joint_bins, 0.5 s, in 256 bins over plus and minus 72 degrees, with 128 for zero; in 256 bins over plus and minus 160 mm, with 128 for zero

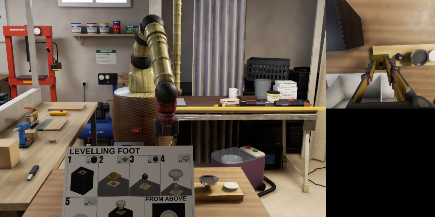R joints -20 51 16 61 0 51 7, 738 260 138, 0 0 -100, -22 98 0, 31. Torso joints 412. Camera 1952 456 666, -96 -16 -25, -17 99 0

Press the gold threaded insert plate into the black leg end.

136 103 132 148 128 129 119 37 128
